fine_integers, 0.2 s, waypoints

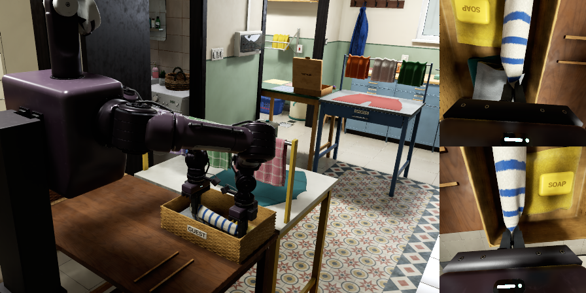R 507 -253 85, 0 0 -100, 100 -1 0, 4. L 511 -36 102, 0 0 -100, -100 0 0, 4. Base. Camera -487 -890 839, 75 56 -34, 61 -79 3
50663,-25315,8488,22279,22130,-31,387,51122,-3601,10164,-22169,22252,32,360,0,0,0

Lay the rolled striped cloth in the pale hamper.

50599,-25329,7277,22273,22127,-25,118,51086,-3656,9368,-22178,22262,29,145,-11,-3,-1
